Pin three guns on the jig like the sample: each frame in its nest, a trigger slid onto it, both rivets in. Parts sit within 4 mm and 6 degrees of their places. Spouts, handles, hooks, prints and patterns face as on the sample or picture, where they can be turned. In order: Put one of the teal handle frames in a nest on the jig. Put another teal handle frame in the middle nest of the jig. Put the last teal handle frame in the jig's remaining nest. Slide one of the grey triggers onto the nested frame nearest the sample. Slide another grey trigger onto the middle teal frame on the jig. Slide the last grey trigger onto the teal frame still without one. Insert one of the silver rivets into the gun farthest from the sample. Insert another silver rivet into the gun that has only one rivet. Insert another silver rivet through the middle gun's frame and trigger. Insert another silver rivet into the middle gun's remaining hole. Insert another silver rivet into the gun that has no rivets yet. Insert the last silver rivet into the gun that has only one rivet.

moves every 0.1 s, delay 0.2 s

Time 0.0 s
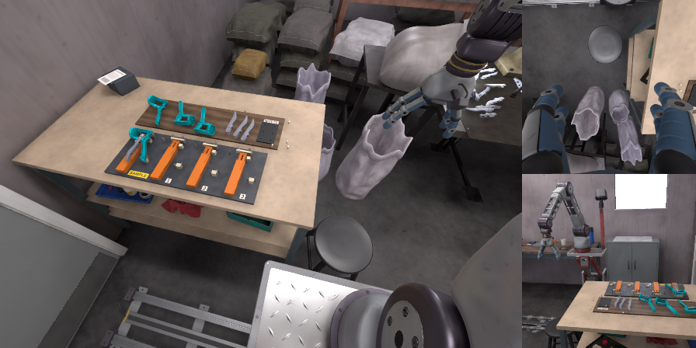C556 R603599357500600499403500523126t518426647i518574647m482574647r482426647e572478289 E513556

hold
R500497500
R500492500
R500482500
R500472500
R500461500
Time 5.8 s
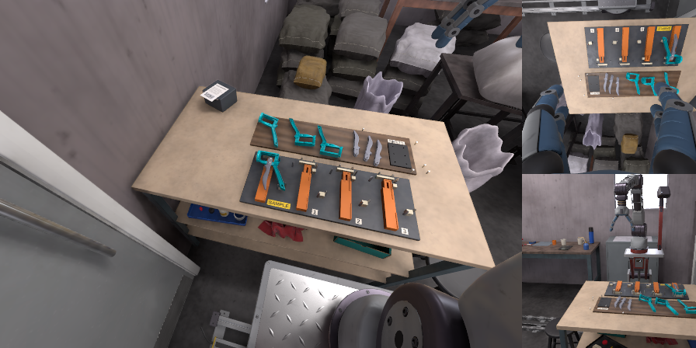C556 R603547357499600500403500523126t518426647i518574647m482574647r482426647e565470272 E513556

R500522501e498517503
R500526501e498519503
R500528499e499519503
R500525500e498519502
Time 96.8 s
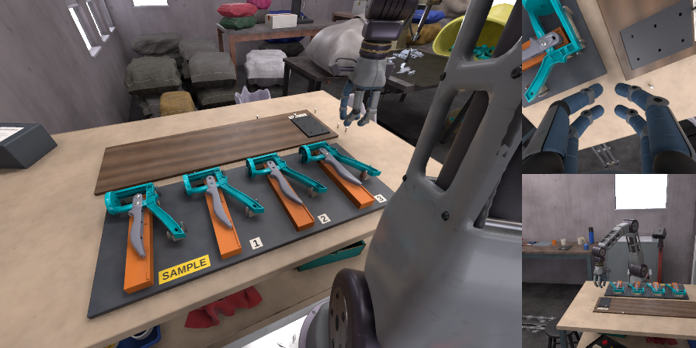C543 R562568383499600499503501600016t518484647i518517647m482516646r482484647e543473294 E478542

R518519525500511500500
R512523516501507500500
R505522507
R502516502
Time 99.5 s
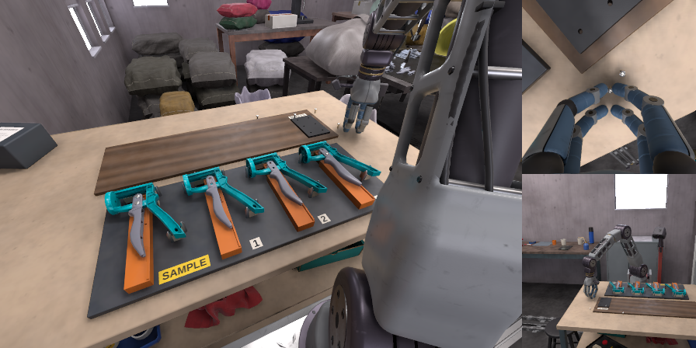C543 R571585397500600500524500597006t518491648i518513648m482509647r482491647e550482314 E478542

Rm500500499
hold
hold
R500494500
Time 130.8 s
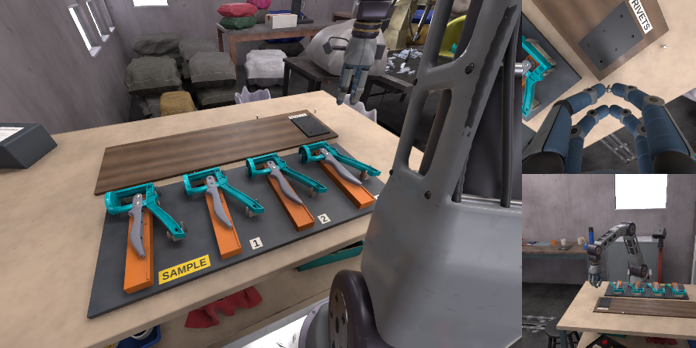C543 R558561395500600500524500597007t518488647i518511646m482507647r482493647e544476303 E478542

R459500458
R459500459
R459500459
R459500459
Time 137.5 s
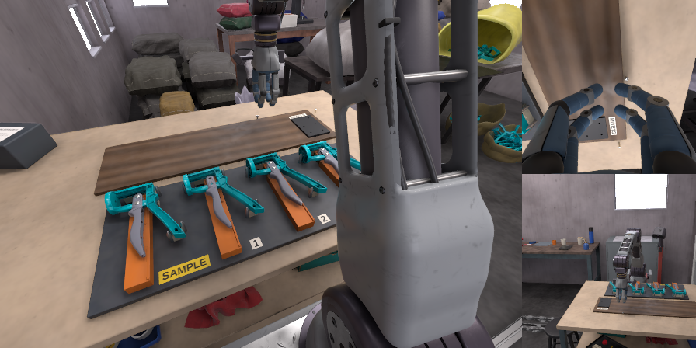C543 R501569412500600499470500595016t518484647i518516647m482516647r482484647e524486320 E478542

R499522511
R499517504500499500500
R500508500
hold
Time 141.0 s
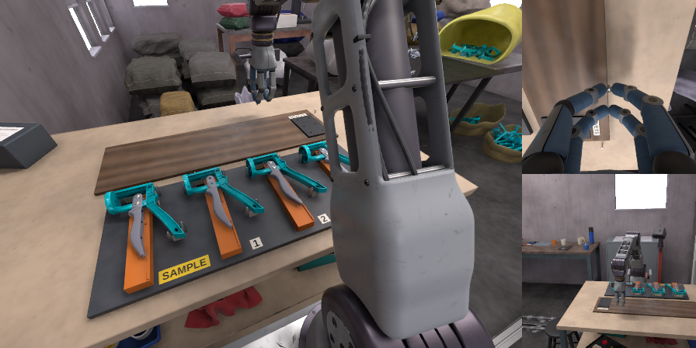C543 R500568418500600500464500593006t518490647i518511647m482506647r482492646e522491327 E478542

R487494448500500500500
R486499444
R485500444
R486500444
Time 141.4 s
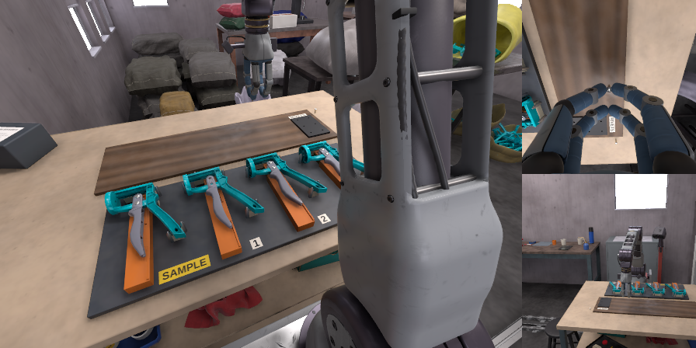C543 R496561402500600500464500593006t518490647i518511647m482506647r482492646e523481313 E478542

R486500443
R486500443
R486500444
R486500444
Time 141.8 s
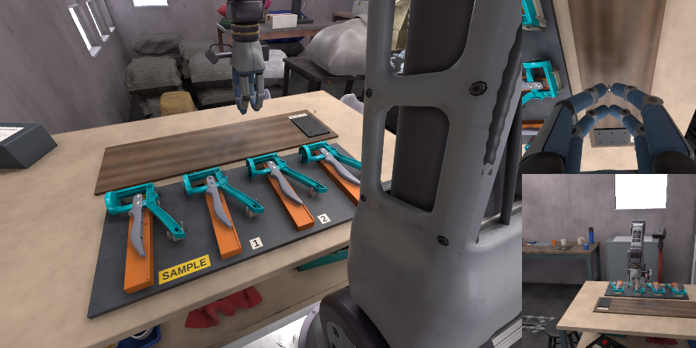C543 R490561380500600501464500593006t518490647i518511647m482506647r482492646e525473295 E478542

R486500444
R486500444
R486500445
R487500449
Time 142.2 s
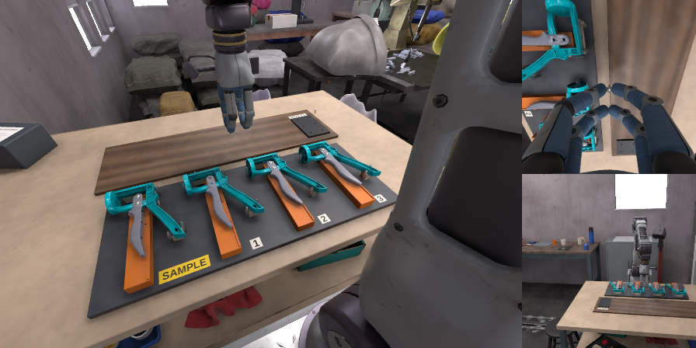C543 R485561357500600501464499593006t518490647i518511647m482506647r482492646e529469278 E478542

R489500456
R492500468
R495500480
R497500491
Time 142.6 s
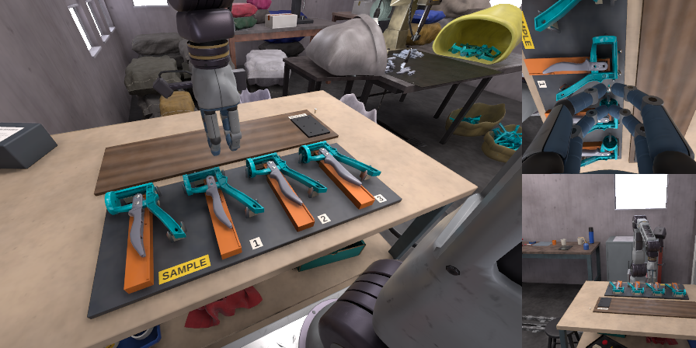C543 R480561337500600501464499593006t518490647i518511647m482506647r482492646e536468266 E478542

R499500497
hold
hold
hold
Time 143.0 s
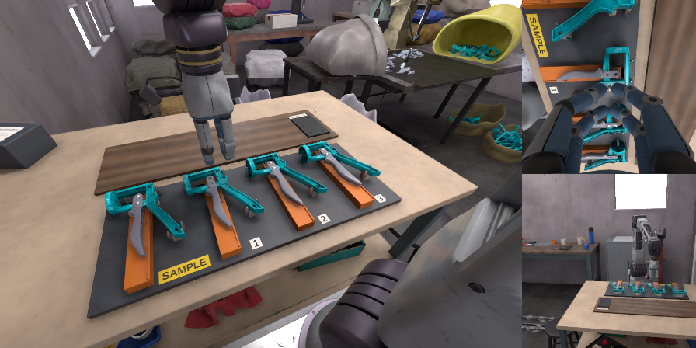C543 R478561331500600500464500593006t518490647i518511647m482506647r482492646e537468263 E478542

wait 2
R499504500
R499509499
R498517497499500500500
R497522496
R497522497
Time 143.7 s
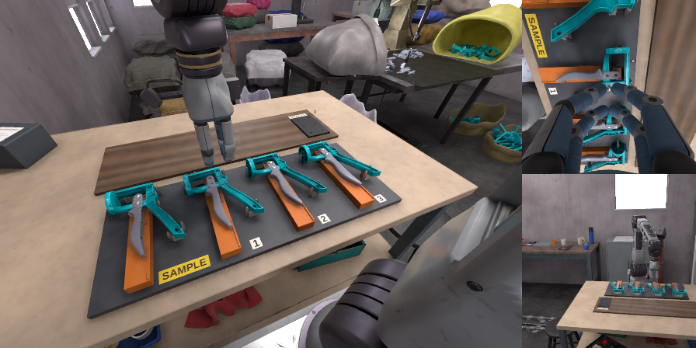C543 R478562331500600500464500593006t518490647i518511647m482506647r482492646e537468264 E478542

R499517499
R500512500
R500509500
R500506499
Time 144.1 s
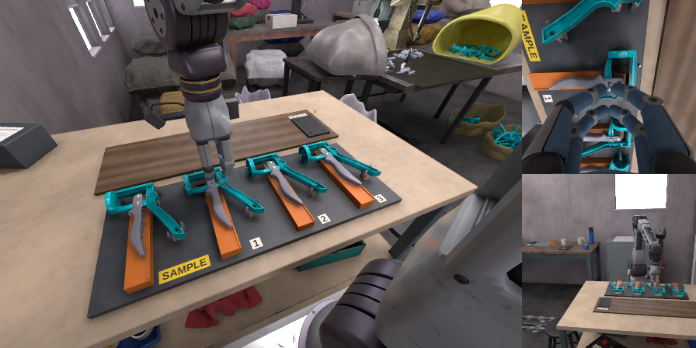C543 R477570330500600499464501593006t518490647i518511647m482506647r482492646e535468266 E478542

R500505500
hold
hold
hold
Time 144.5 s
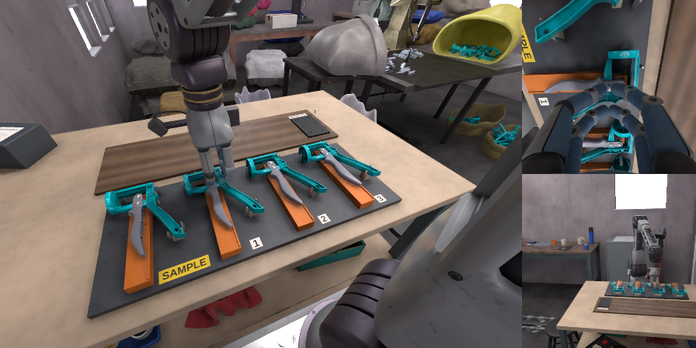C543 R477573330500600499464501593006t518490647i518511647m482506647r482492646e534468267 E478542

R500500500
R500501499
R500502499
hold
R500501500t500501500i500499500m500499500r500501500
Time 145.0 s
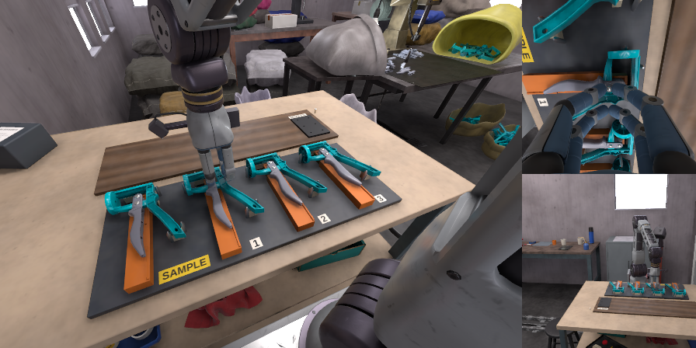C543 R477574330500600499464501593006t518490647i518511647m482506647r482492646e534468267 E478542

Rt500499500i500501500m500501500r500499500
hold
Rt500499500i500501500m500502500r500499500
Rt500499500i500501500r500498500
Rt500497500i500503500m500504500r500496500
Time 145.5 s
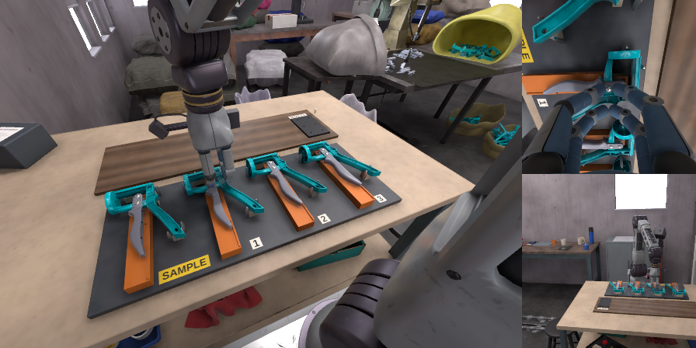C543 R477574330500600499464501593008t518488647i518513648m482507647r482491647e534468267 E478542

Rt500494500i500505500m500508500r500494500
Rt500496500i500503499m500508500
hold
Rr500498500
hold
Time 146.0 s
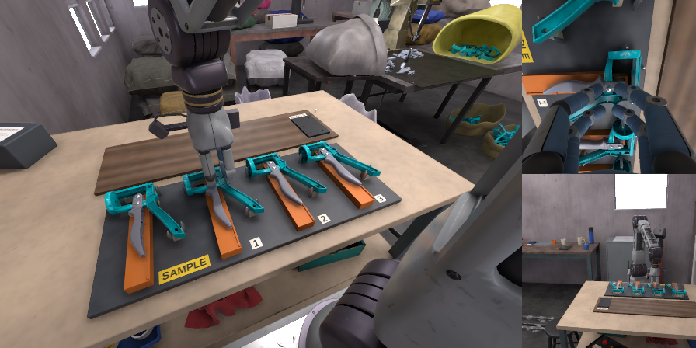C543 R477574330500600499464501593017t518484647i518516647m482513647r482486647e534468268 E478542

hold
hold
Rt500501499
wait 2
R500497500
R500494500
R500494500
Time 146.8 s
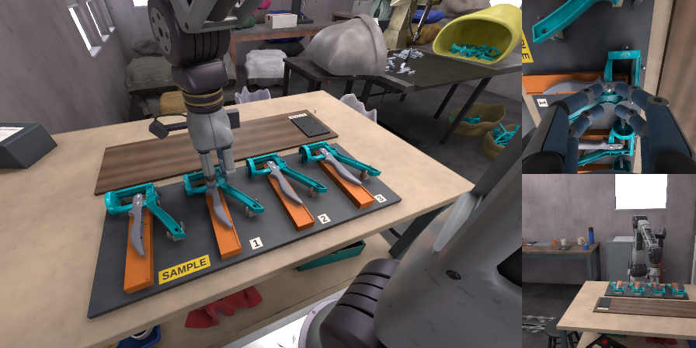C543 R477574330500600499464501593016t518484646i518516647m482516647r482484647e534468268 E478542

R500497501501500500500
hold
hold
hold
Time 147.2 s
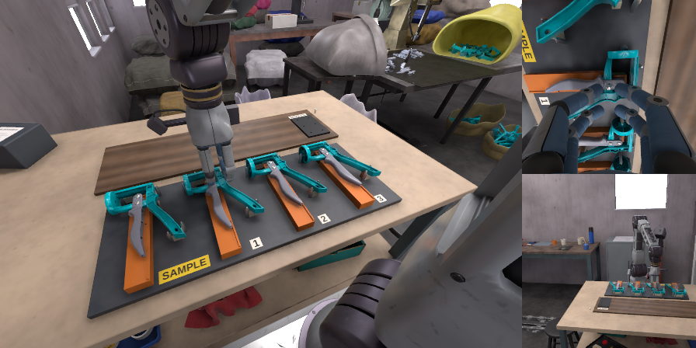C543 R477572330500600500464500593016t518484646i518516647m482516647r482484647e534468267 E478542

Rt500503500i500496500m500495499r500503500
Rt500504500i500495500m500494499r500505500
Rt500504500i500495500m500494500
Rt500504500i500495500m500495500r500505500
Rt500504500i500495500m500495500r500505500
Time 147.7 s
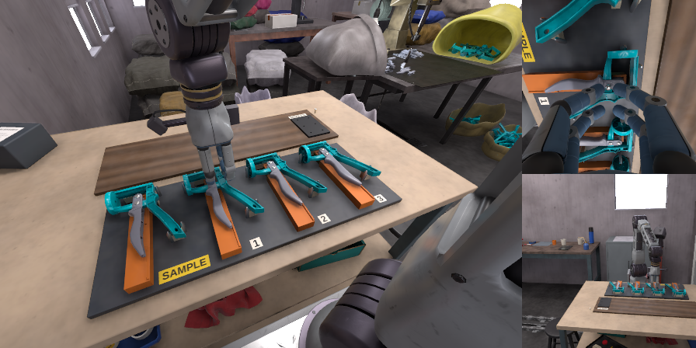C543 R477572330500600500464500593010t518487646i518513647m482512646r482487647e534468267 E478542

Rt500504500i500495500m500495500r500505500
Rt500504500i500494500m500495500r500505500
Rt500504500r500504500
R500501500t500503499i500495498m500495498r500505498
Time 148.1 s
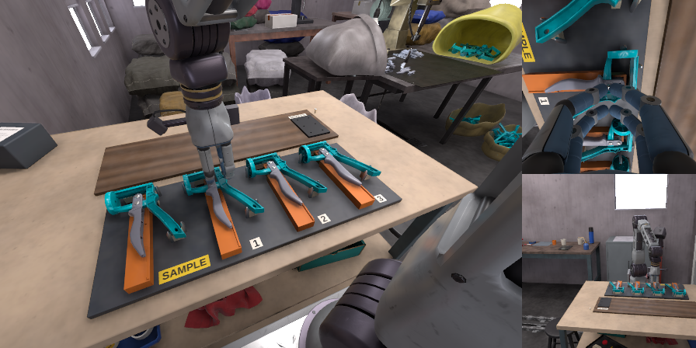C543 R477572330500600500464500593000t518492646i518508647m482507647r482492647e534468267 E478542

R500503500t500510495i500484492m500484492r500516492
R500506500t500518490i500473484m500473484r500527484
R501508500t500522487i500468479m500467479r500533479
R501510500t500521488i500470480m500469480r500531480
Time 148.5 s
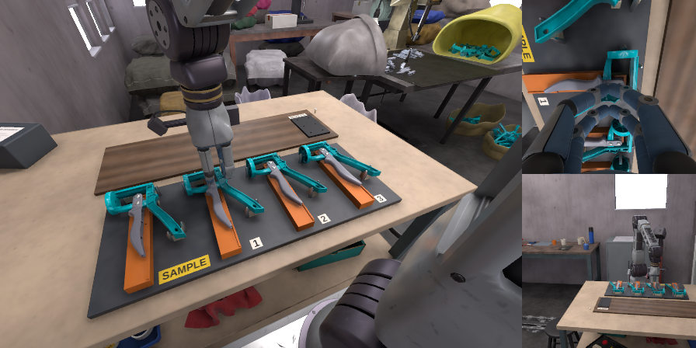C543 R477573330500600500464500593000t518494646i518505646m482505647r482494647e534468267 E478542

R501512501t500522488i500470481r500532480
R500513501
hold
hold
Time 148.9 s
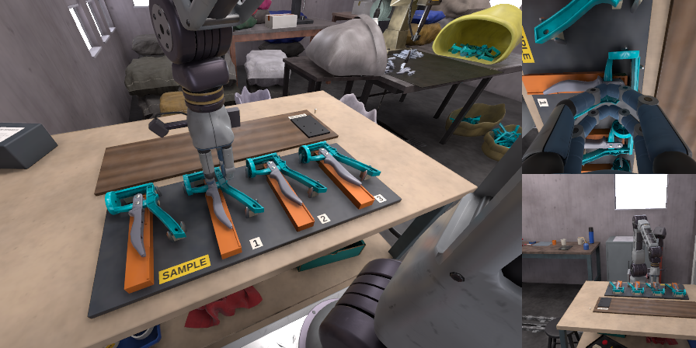C543 R477574330499600500464500593000t518493646i518503644m482504646r482495646e534468267 E478542

hold
Ri500469480
hold
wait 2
R501496500t500518490i500472483m500472483r500528483
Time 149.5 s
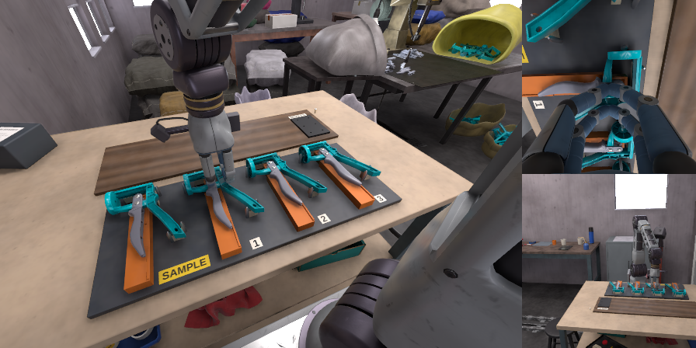C543 R477576330500600500464500593000t519495646i518505646m482504646r482495646e533468268 E478542

R503490502t500513494i500479489m500479489r500521489
R509483510500502500500t500510495i500484492m500484492r500516492
R516481521500504500500t500508496i500487494m500486493r500514493
R525486533500506500500t500504497i500492496m500492495r500509495
R531493541500507500500t500496499i500503499m500503498r500498498
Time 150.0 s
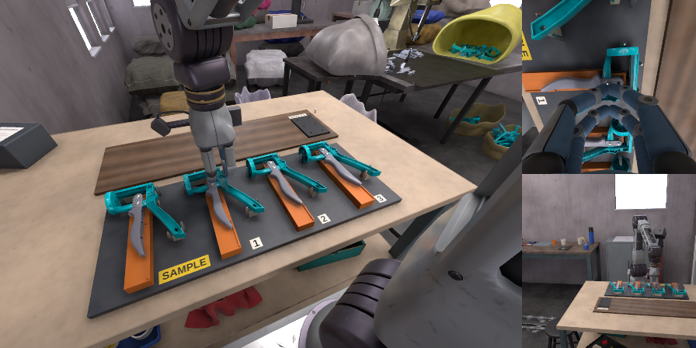C543 R479572332500600500465500594000t519494646i518505646m482505647r482494647e534468267 E478542

R535499545500508500500t500491500i500510500m500510500r500491500
R536500546500508499500i500511501m500510501r500490501
R537500546501508499500t500494501m500508501r500492501
R536500546501508499500
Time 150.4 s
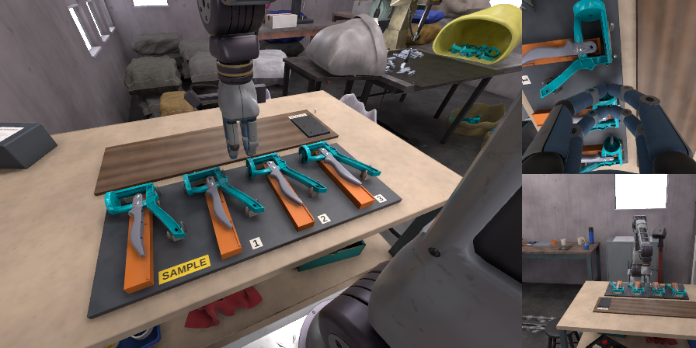C543 R490568347499600499473500596001t519490646i518507645m482508646r482492645e533468271 E478542

R536500546501508500500
R536501546500508499500
R536500545500509499500
R536500546501508499500
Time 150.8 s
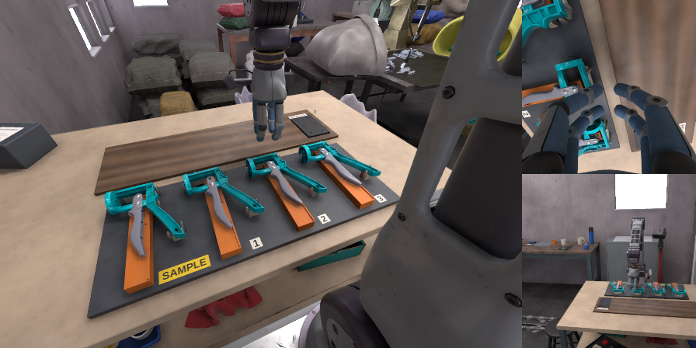C543 R504569365499600500484500599015t519484647i518515647m482516647r482484647e532470282 E478542

R536500546501508500500
R536500546501508500500
R536500546500508500500
R536500545500508499500
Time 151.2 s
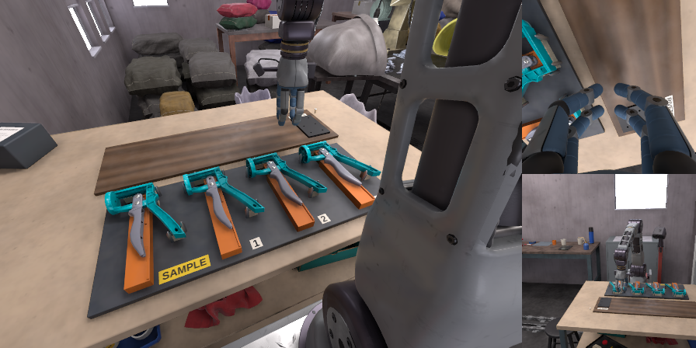C543 R519568384499600500496500600015t519484647i518515647m482516647r482484647e533473296 E478542

R536500546500508499500
R535500546501509499500
R536500546501509500500
R535501545501508500500
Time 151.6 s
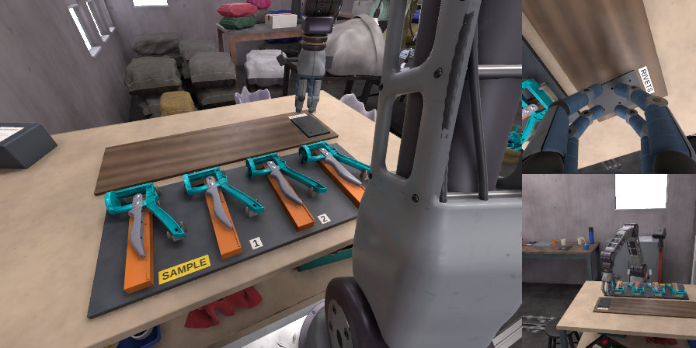C543 R533568402500600499507501600015t519484647i518515647m482516647r482484647e536479311 E478542

R534504543500507500500
R531509539500507499500
R524517530501505499500
R515524519501503500500
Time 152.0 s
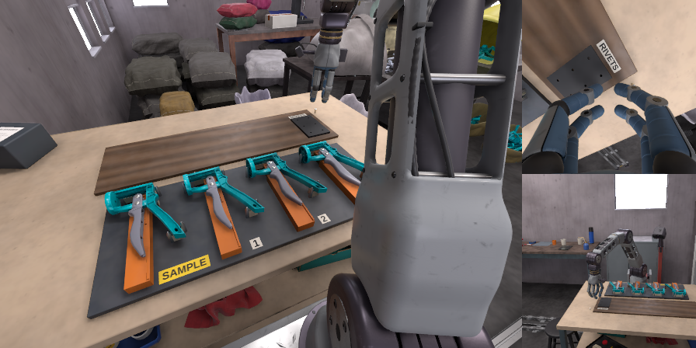C543 R547569420499600500518501598015t519484647i518515647m482516647r482484647e542489327 E478542

R506523509
R502518504500501500500
R500508501
R500504500
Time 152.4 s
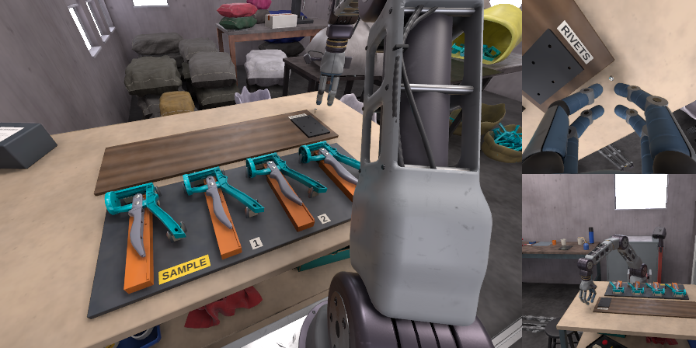C543 R554577429499600500523501597015t519484647i518515647m482516647r482484647e545497336 E478542

hold
hold
hold
R499503501
R497506501
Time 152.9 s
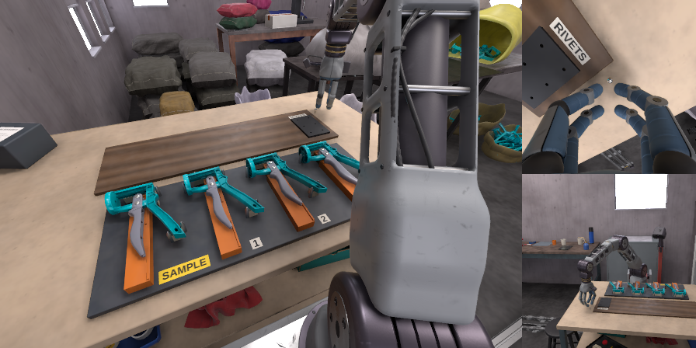C543 R554579429500600500524500597015t519484647i518515647m482516647r482484647e545498337 E478542

R496510502
R497511501
R498511501
R499508500
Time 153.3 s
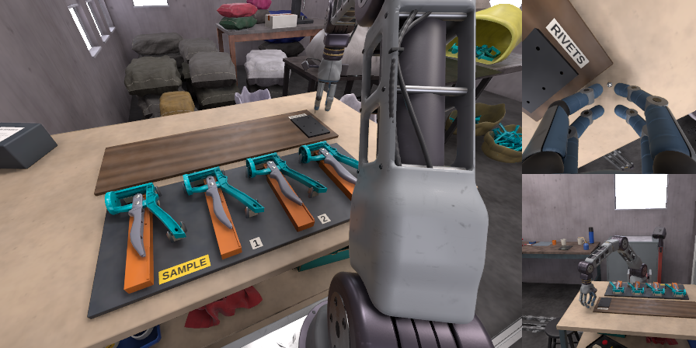C543 R553582430500600500524500597015t519484647i518515647m482516647r482484647e545498337 E478542

hold
R500502500
hold
Rt500503500i500496500m500497500r500503500
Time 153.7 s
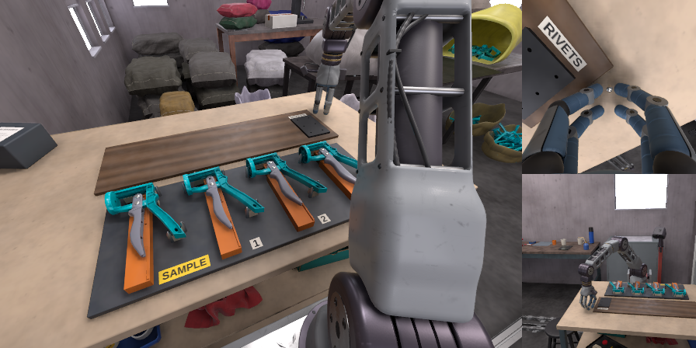C543 R553585430500600500524500597015t519484647i518515647m482516647r482484647e544499338 E478542

Rt500505500i500495500m500495500r500505500
Rt500505500i500495500
Rt500505500i500494500m500495500r500505500
Rt500501500i500499500m500495500r500505500
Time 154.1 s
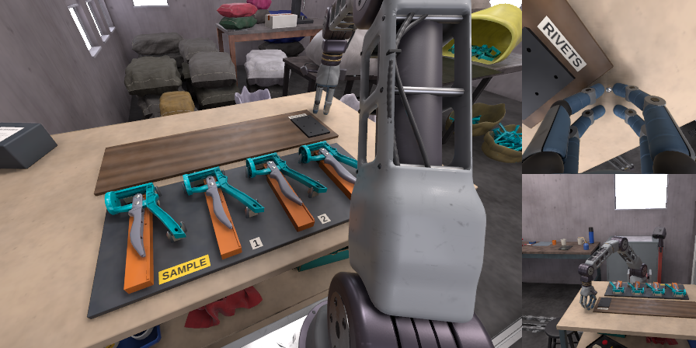C543 R553585430500600500524500597009t519487647i518512647m482513647r482487647e544499338 E478542

Rm500495500r500505500
Rt500499499m500495500r500505500
Rt500503499i500496498m500499499r500501499
hold
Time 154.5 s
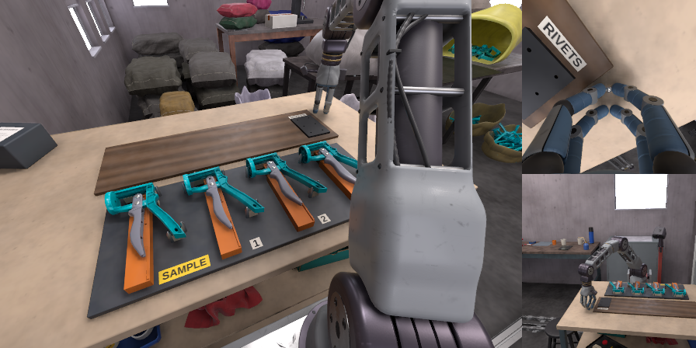C543 R553585430500600500524500597008t519488647i518512647m482508647r482492647e544499338 E478542

Ri500496499
hold
hold
R500494500
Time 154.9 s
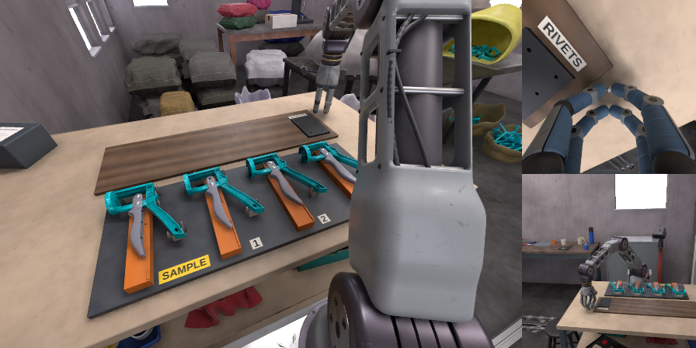C543 R553585430500600500524500597006t519489647i518511647m482508646r482492646e544499338 E478542

R500486500
R500474500
R500465500
R498458496
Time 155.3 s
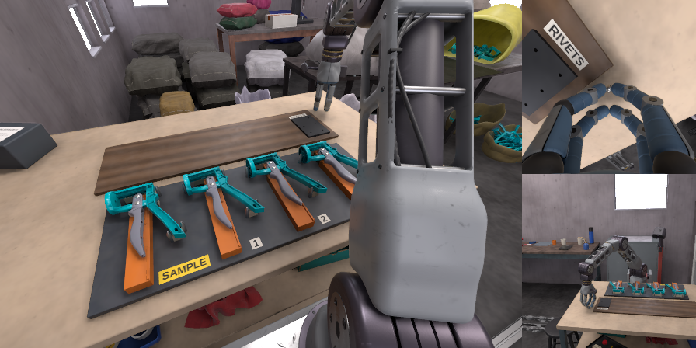C543 R553581430500600500524500597006t519489647i518511647m482508646r482492646e544499338 E478542

R494458492
R484465480
R475477469
R467488459
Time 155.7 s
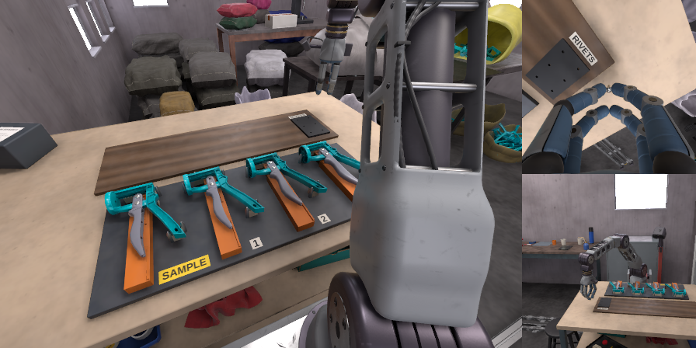C543 R551565428500600500524500597006t519489647i518511647m482508646r482492646e544495334 E478542

R464497455500500500500
R462500452
R462500451
R462500452
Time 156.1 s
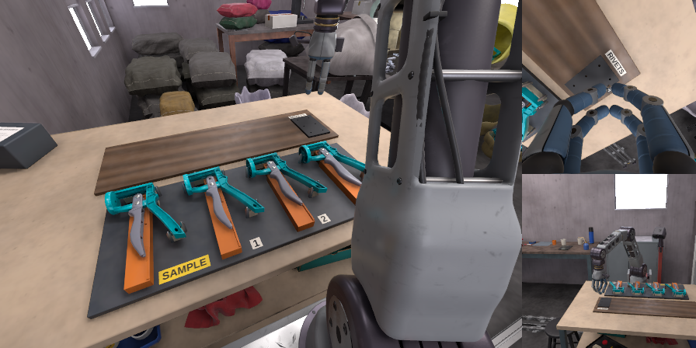C543 R538561411500600500524500597006t519489647i518511647m482508646r482492646e538484320 E478542

R463500452
R463500452
R462500452
R462500452
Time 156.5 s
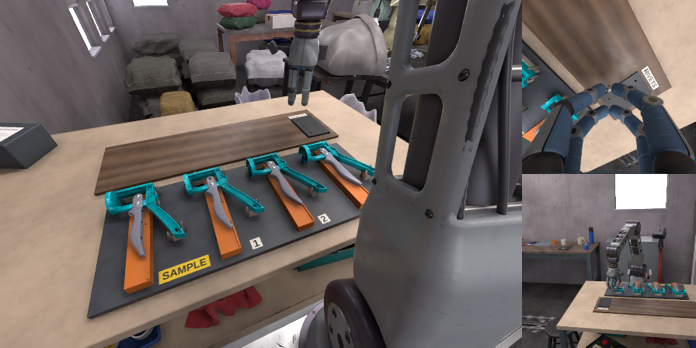C543 R523561392500600500524500597006t519489647i518511647m482508646r482492646e534475302 E478542

R462500452
R462499452
R462500452
R462500452
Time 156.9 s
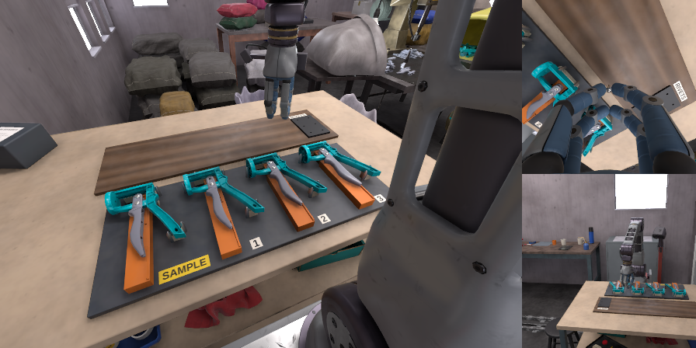C543 R508561372500600501524499597006t519489647i518511647m482508646r482492646e532471286 E478542

R462500452
R462500452
R463500453
R466500457
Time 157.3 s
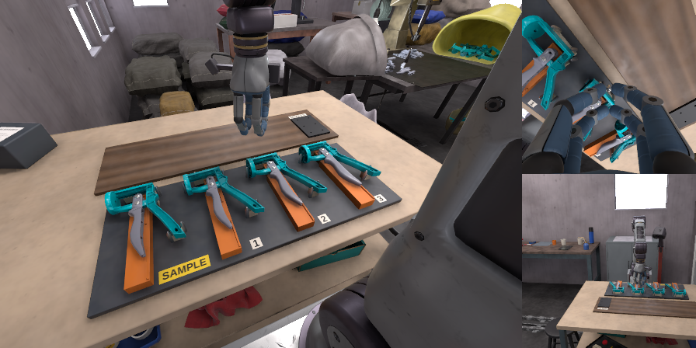C543 R493561353501600501524499597006t519489647i518511647m482508646r482492646e533469273 E478542

R469499462
R477500472
R485500482
R494500492
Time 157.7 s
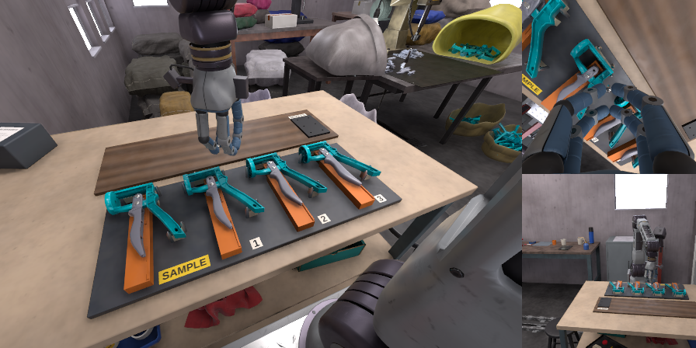C543 R480561336501600501524499597006t519489647i518511647m482508646r482492646e535468266 E478542

R498500497
hold
hold
hold
hold
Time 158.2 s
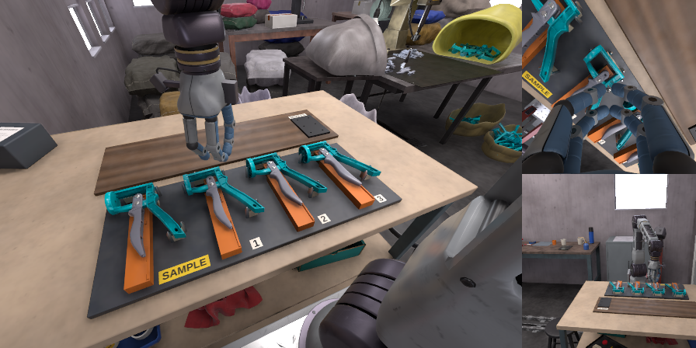C543 R477561333500600500524500597006t519489647i518511647m482508646r482492646e536468265 E478542

hold
R499504499
R498510498
R497518497
R497522497500500501500
R497522497
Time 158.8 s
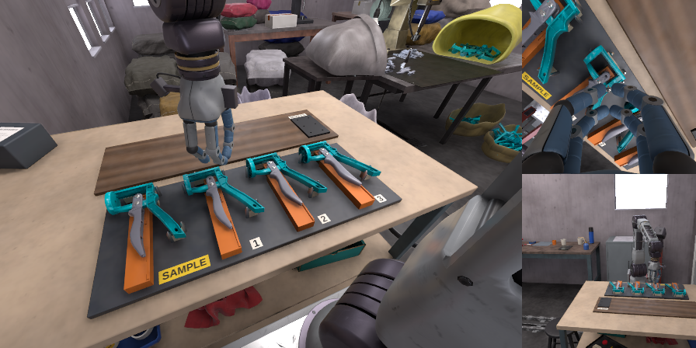C543 R477564332500600500524500597006t519489647i518511647m482508646r482492646e536468265 E478542

R498518498
R499513499
R500509500
R500506500
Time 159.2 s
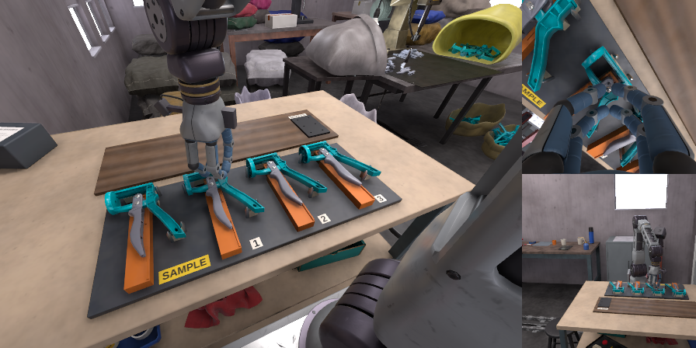C543 R476572331500600500524500597006t519489647i518511647m482508646r482492646e534468268 E478542

R500504500
R500502500
hold
hold
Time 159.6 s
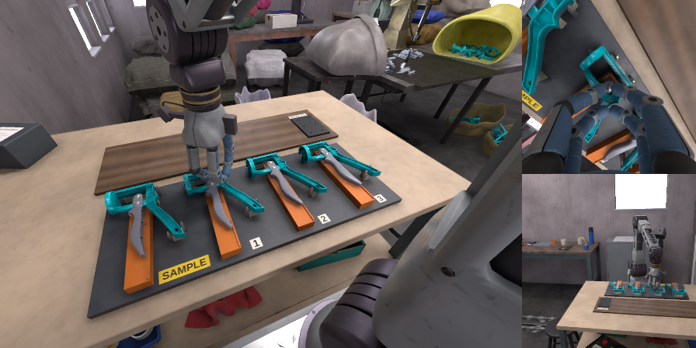C543 R476574331499600500524500597006t519489647i518511647m482508646r482492646e533468269 E478542

hold
R500501500
hold
R500502500
R500502500t500502499i500497499
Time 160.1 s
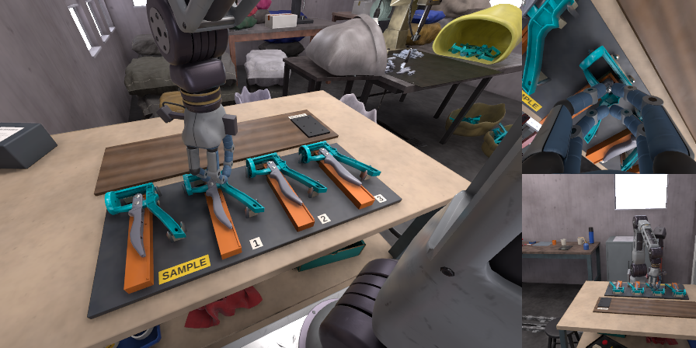C543 R476574331499600500524500597006t519489647i518511647m482508646r482492646e533468269 E478542

Rt500501500i500499500
Rt500499500i500501500
Rm500501500r500499500
Rt500499500i500501500m500502500r500498500
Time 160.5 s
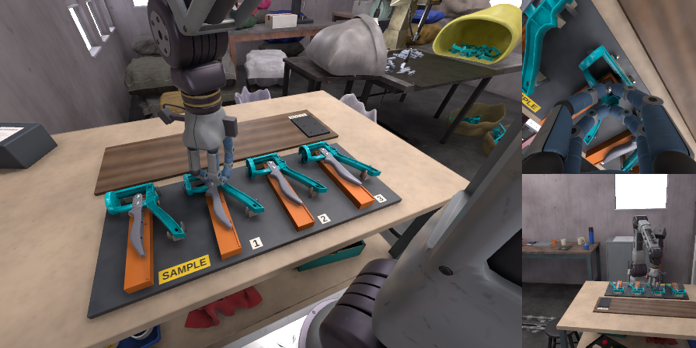C543 R476575331499600500524500597007t519489647i518511647m482508646r482492646e533468269 E478542

Rt500499500i500501500
Rt500497500i500503500m500504500r500496500
Rt500496499i500505499m500506500r500494500
Ri500503499
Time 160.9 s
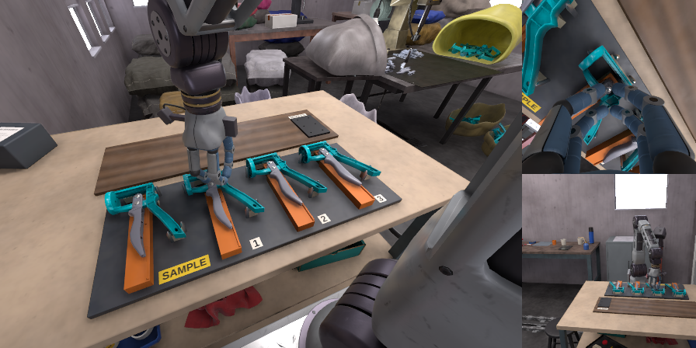C543 R476575331499600500524500597009t519488647i518513648m482509646r482491646e533468269 E478542

Rm500504501r500496501
hold
Rm500502501r500498501
Rm500501500r500499500
